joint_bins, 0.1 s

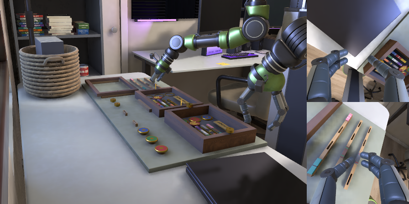R joints 73 -12 93 20 -49 77, 176 -633 796, -26 -60 -75, -94 -4 35, 13, tips 0 -15 145, 12 14 146, -12 15 147. L joints -10 16 81 39 -87 106, 564 66 889, -1 0 -100, 8 -100 0, 47, tips 0 32 145, 12 -32 147, -12 -32 147. Torso joints 713. Base. Camera 1313 333 1196, -72 -61 -33, -66 75 2

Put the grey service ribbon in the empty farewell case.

128 129 124 129 131 126 25 128 128 128 128 128 128 128 128 128 128 128 128 128 128 128 95 128 128 128 128 128 128 128 128 128 128 128 128 128
